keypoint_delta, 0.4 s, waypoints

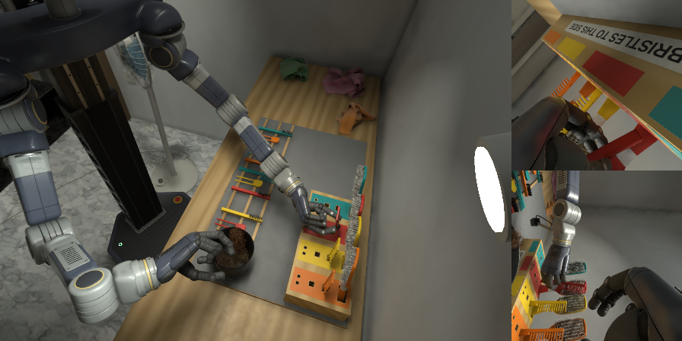R -45 598 236, 88 47 -10, 29 -35 89, 34, tips 15 22 124, 23 71 125, 6 71 125, -10 41 66, -21 39 60. L 249 712 401, 96 -1 -29, 28 -28 92, 11, tips 15 -34 125, 22 -60 126, 5 -60 125, -10 -40 66, -22 -39 60. Base. Camera 850, 3 78 63, 100 -4 0

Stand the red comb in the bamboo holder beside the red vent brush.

R500500500499502496501499504t500500500m500501500r500500499l500500500 L491507492498502495505494515t501482494i499509497m500507497r500500500l501499500 B500500500
